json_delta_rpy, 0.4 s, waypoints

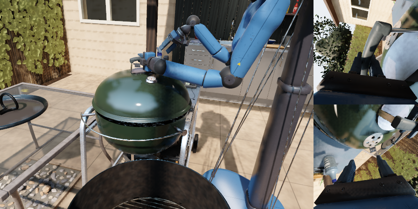R 565 -172 1157, 69 -1 -72, 42 82 39, 62. L 665 -11 1128, 70 -71 -1, -1 1 -100, 24. Camera 281 1123 1392, 22 -88 -42, -97 -26 4

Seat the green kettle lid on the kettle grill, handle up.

{"right": {"position": {"x": -3.8, "y": -1.1, "z": 2.0}, "rotation": {"roll": 0.0, "pitch": -0.2, "yaw": 0.0}}, "left": {"position": {"x": -3.1, "y": -1.6, "z": 9.4}, "rotation": {"roll": -0.2, "pitch": -0.5, "yaw": 0.0}, "grip": 0.00}}
